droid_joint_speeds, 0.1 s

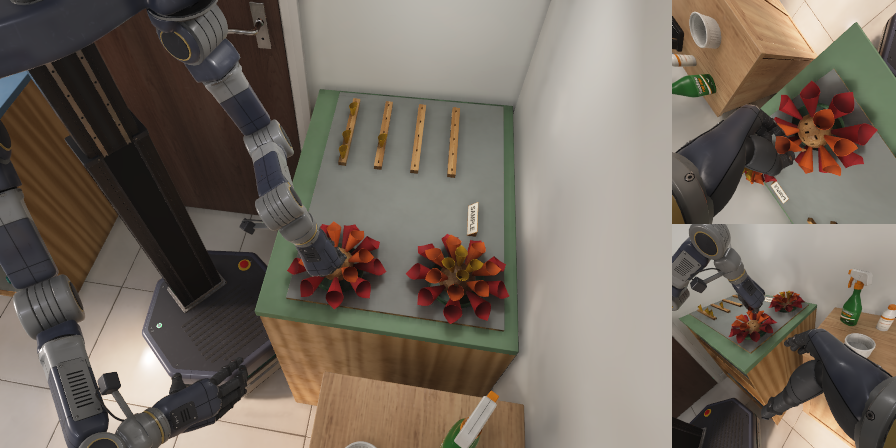R joints 17 44 -11 45 65 -104 -47, 501 -124 174, -55 42 -72, 52 85 10, 96, tips 15 -12 123, 21 106 124, 4 106 125, -13 107 122, -28 104 102. L joints 23 24 -46 95 -5 -105 -29, 440 221 141, -21 68 -70, -68 41 61, 6, tips 15 -33 124, 15 -62 125, 6 -45 63, -10 -43 56, -22 -42 51. Torso joints 698. Base. Camera 899 -103 1066, -45 34 -83, 65 76 -5

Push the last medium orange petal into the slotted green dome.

[0.00, 0.00, 0.00, 0.01, 0.00, 0.00, 0.00, 0.00, 0.000, 0.000, 0.000, 0.000, 0.000, 0.000, 0.000, 0.000, 0.000, 0.000, 0.000, 0.000, 0.000, 0.000, 0.000, -0.36, 0.25, -0.04, -0.49, 0.29, 0.10, -0.11, 1.00, 0.000, 0.000, 0.000, 0.000, 0.000, 0.000, 0.000, 0.000, 0.000, 0.000, 0.000, 0.000, 0.000, 0.000, 0.000, 0.000, 0.000, 0.000, 0.00]
